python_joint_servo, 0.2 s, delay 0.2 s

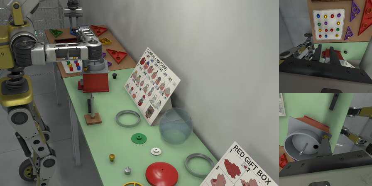R joints 88 8 -93 97 -92 87 155, 368 45 188, -1 0 -100, -91 -41 1, 0. L joints 123 75 -110 110 -78 98 -71, 379 363 307, 0 0 -100, 97 -26 0, 26. Torso joints 470. Base. Camera 30 -1518 1024, 34 77 -54, 92 -38 5
right.servo_j([1.533, 0.133, -1.619, 1.695, -1.607, 1.523, 2.709])
right.gripper.move(0.000)
left.servo_j([2.146, 1.317, -1.922, 1.918, -1.367, 1.716, -1.238])
left.gripper.move(0.026)
torso.move(0.470)
base.move(0.000, 0.000, 0.000)

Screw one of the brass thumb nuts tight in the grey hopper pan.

right.servo_j([1.542, 0.129, -1.628, 1.694, -1.604, 1.521, 1.785])
